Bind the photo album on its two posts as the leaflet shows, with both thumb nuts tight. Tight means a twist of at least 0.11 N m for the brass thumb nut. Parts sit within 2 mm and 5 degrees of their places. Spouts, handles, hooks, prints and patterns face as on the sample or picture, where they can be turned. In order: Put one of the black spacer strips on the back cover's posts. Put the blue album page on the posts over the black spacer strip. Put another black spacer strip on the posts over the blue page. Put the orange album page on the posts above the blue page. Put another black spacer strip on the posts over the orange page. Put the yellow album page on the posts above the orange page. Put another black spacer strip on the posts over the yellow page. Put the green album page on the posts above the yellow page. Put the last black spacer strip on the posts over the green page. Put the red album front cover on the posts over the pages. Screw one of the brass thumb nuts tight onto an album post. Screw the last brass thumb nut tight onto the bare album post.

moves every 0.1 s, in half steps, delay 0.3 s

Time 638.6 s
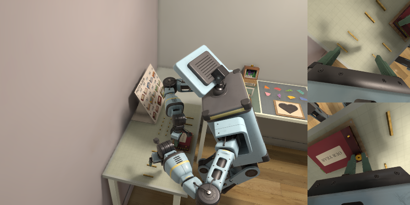C538 R536796514500600500438500422018e527732591 L507779464491594533597500525106e553730380

R501502502500610500500
R501502502500610500500
R501502502500610500500
R501502502500610500500e505518504
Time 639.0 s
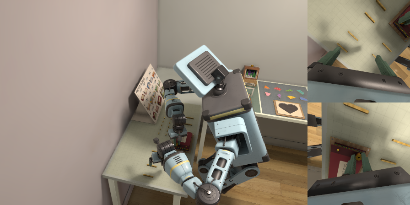C538 R536796514500600500400500493018e528737591 L507779464491594533597500525106e553730380

R501502502500612500500
R501502502500610500500
R501502502500612500500
R501502502500612500500
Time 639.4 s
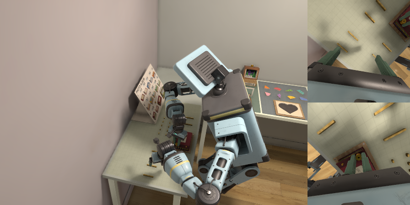C538 R536796514500600500427500569018e529741591 L507779464491594533597500525106e553730380

R501502502500610500500
R501502502500610500500
R501502502500610500500
R501502502499610498500
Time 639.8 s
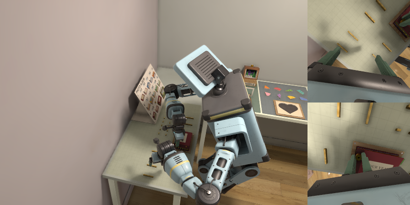C538 R536796514500600500502500600018e531747591 L507779464491594533597500525106e553730380

R501502502499610498500e512528500
R501502502500604500500
R501502502500566500500
hold
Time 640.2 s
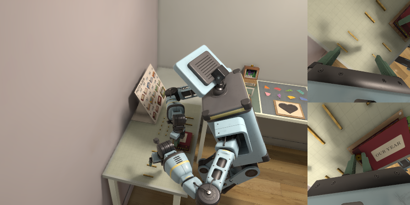C538 R536796514500600499575500566018e533754591 L507779464491594533597500525106e553730380

hold
hold
R501502502500484500510
R501502502500464500509
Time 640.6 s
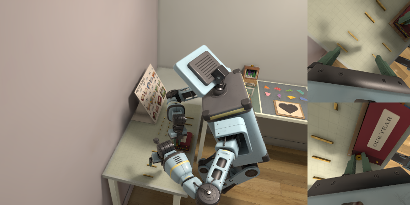C538 R536796514500600499595500532018e534756590 L507779464491594533597500525106e553730380

R500500500500432500500
R499498498500406500500
R499498498500394500500
R500500500500392500500
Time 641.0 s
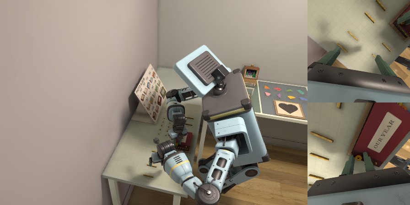C538 R536796514500600499587500549027e533754591 L507779464491594533597500525106e553730380

R500500500500392500500
R498500501498392501500
R500500500498392501500e489468502
R500498500500392500500
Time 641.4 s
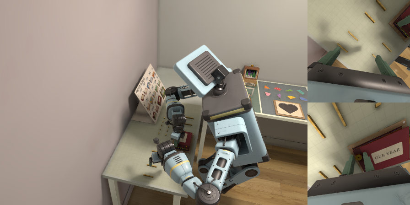C538 R536796514500600500526500596027e531748591 L507779464491594533597500525106e553730380

R500498500500392500500
R500500500500392500500
R500500500500392500500
R499500498500392500500
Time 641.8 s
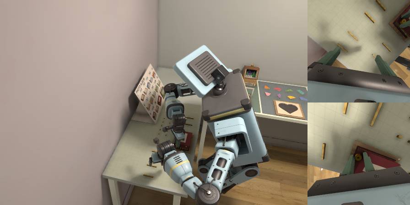C538 R536796514500600500448500585027e529742592 L507779464491594533597500525106e553730380

R500500500500392500500
R500500500500392500500
R500500500498392501500e496474500
R500500500500394500500
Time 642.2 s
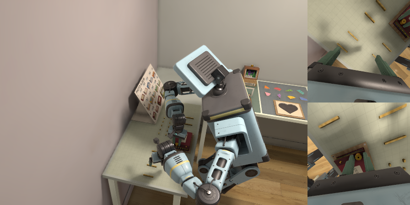C538 R536796514500600500402500521027e528737591 L507779464491594533597500525106e553730380

R500498500500392500500
R500500500500392500500
R500500500500392500500
R500500500500392500500
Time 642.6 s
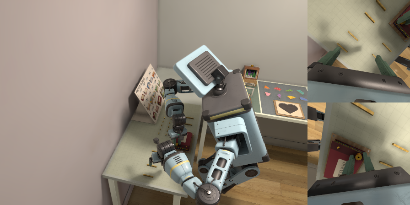C538 R536796514500600500417500444027e527732591 L507779464491594533597500525106e553730380

R500500500500392500500
R500500500500392500500
R500500500500392500500
R500500500500392500500e498480497
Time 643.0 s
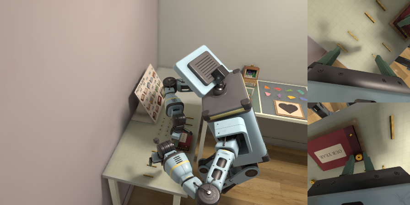C538 R536796514500600500474500403027e527730591 L507779464491594533597500525106e553730380

R500500500501392502500
R499500498501392502500
R499500498500392500500
R500500500500400500500
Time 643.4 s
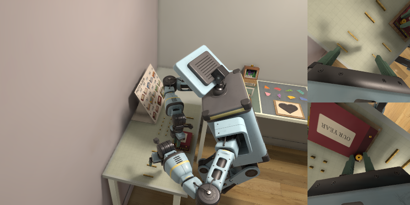C538 R536796514500600500561500421027e526726590 L507779464491594533597500525106e553730380

R501500502500436500500
hold
hold
R499498498500500500500
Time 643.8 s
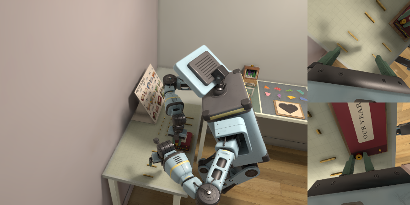C538 R536796514500600500599500483027e526724589 L507779464491594533597500525106e553730380

hold
R500500500
R500502500500504500485
R500502500500516500500
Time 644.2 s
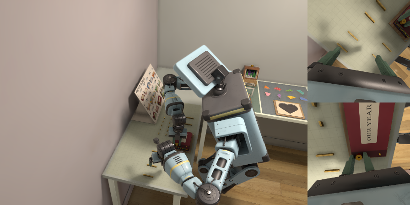C538 R536796514500600500599500488027e526724589 L507779464491594533597500525106e553730380

R500502500500534500500
R500502500500564500500
R500502500500592500500e500504500
R500502500500606500500
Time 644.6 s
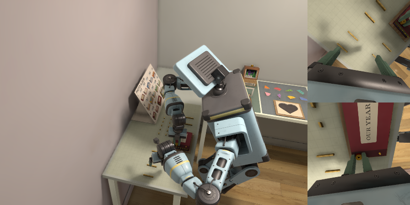C538 R536796514500600500598500479018e526724589 L507779464491594533597500525106e553730380

R500502500500608500500
R501502502499608498500
R501502502499608498500
R500502500500606500500
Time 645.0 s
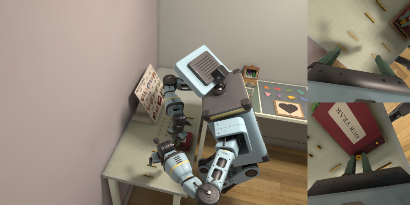C538 R536796514500600500570500429018e526725589 L507779464491594533597500525106e553730380

R500502500500608500500
R500502500500608500500
R500502500500608500500
R500502500500606500500
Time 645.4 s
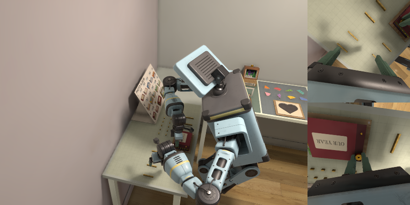C538 R536796514500600500497500400018e527729590 L507779464491594533597500525106e553730380

R500502500500606500500
R500502500499608498500e503514505
R500502500498608501500
R500502500500608500500
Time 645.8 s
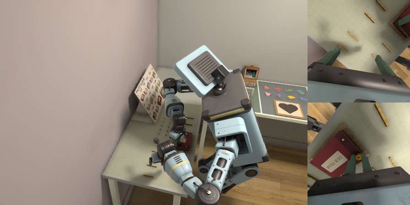C538 R536796514500600500420500440018e527734591 L507779464491594533597500525106e553730380

R500502500500608500500
R501502502500606500500
R501502502499606498500
R500502500499608498500
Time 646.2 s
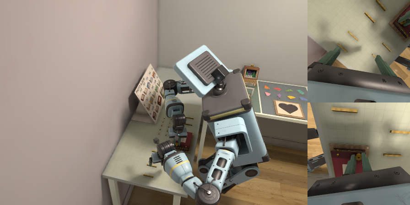C538 R536796514500600500401500517018e528738591 L507779464491594533597500525106e553730380

R500502500500608500500
R500502500500608500500
R501502502500606500500
R501502502500608500500
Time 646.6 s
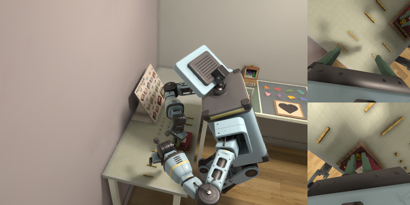C538 R536796514500600500444500583018e529743591 L507779464491594533597500525106e553730380

R501502502500608500500e507524500
R501502502500608500500
R501502502499608498500
R499502503500606500500
